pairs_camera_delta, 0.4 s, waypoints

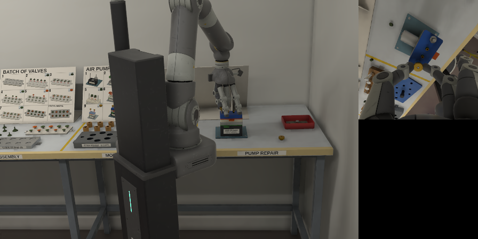R 193 -61 1870, 5 94 33, 35 29 -89, 19, tips 0 -22 175, 30 101 174, 0 20 178, -30 99 175. Base. Camera 1521, -5 -94 -33

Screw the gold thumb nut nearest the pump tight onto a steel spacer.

position x=+0 y=-1 z=+0 rotation rx=+1.7 ry=+31.2 rz=+11.1 grip=-15 thumb thumb_x=+0 thumb_y=+7 thumb_z=-3 index index_x=+0 index_y=-1 index_z=+0 middle middle_x=+0 middle_y=-12 middle_z=-4 ring ring_x=+0 ring_y=+0 ring_z=+0 | base forward=+0 left=+0 turn_left=+0.0
